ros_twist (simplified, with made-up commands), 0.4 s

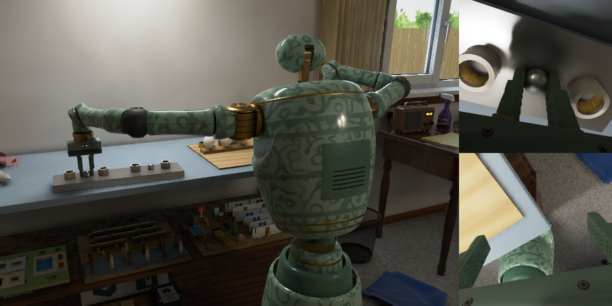R 459 -369 171, 0 1 -100, -33 -94 -1, 110. L 463 682 43, 0 0 -100, -3 100 0, 24. Base. Camera -986 777 522, 87 -40 -28, -41 -91 1

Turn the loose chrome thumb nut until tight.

right_twist: {linear: {x: 0.000, y: 0.000, z: 0.000}, angular: {x: 0.00, y: 0.00, z: 0.00}}
right_gripper: {position: 0.110}
left_twist: {linear: {x: 0.000, y: -0.001, z: 0.000}, angular: {x: 0.01, y: -0.02, z: -2.21}}
left_gripper: {position: 0.000}
cmd_vel: {linear: {x: 0.000, y: 0.000}, angular: {z: 0.000}}
